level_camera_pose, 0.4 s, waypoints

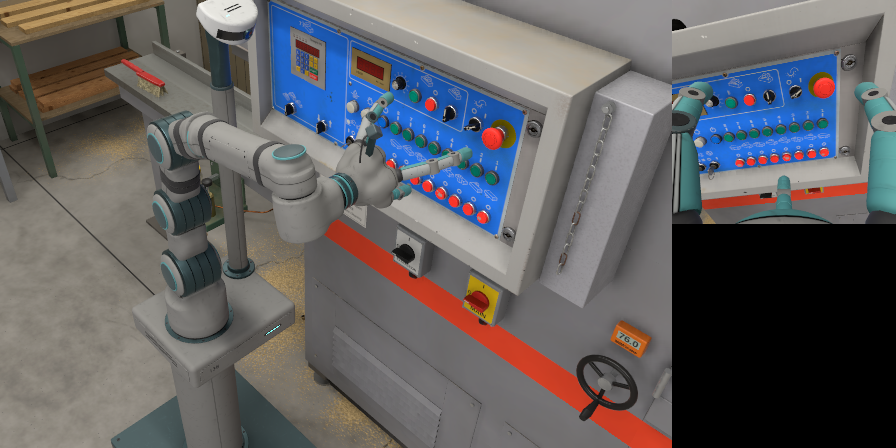R 162 648 1024, 72 0 70, 53 64 -55, 184, tips 0 -106 178, 92 53 179, -91 53 179. Camera 2166, 1 63 78, 100 -2 0
R541662506572500570553564445184t500500500i500500500m500500500

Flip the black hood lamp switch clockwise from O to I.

done
